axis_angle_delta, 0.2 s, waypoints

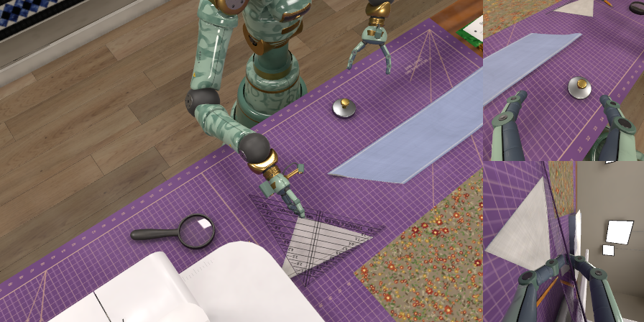R 526 -324 76, 95 0 -31, 31 0 95, 0, tips 0 -2 94, 0 5 96. L 336 34 114, 48 -52 -71, -73 -68 0, 80, tips 0 46 96, 0 -45 97. Camera 859 -655 1072, -44 26 -86, 58 81 -5

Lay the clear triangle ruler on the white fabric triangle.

right position: -0.8 0.0 -1.4; rotation: -0.03 1.00 0.00 8.7; thumb: 0.0 2.0 -1.4; index: 0.0 -3.3 -5.1
left position: 0.0 0.0 0.0; rotation: 0.69 0.69 -0.21 0.1; gripper: 8.0; thumb: 0.0 -0.1 0.0; index: 0.0 0.0 0.0
